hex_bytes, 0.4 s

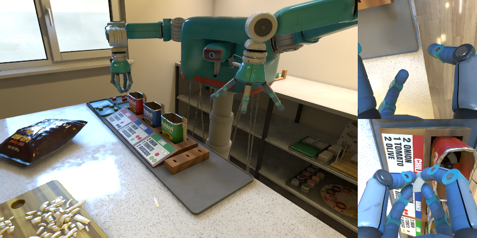R -239 304 947, 1 100 0, 99 -1 -17, 12, tips 0 -11 122, 15 0 123, 0 14 123, -15 0 124. L 195 241 613, -4 100 1, 33 0 94, 40, tips 0 26 123, 95 0 110, 0 -26 123, -96 0 109. Base. Camera 449, 1 42 91, 100 -2 0

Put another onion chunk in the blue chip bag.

54ABC675E8107EB7E3FFF800800800800800800800800800800800800800800800800800800AF8800800800800800800800800800800800800800800800
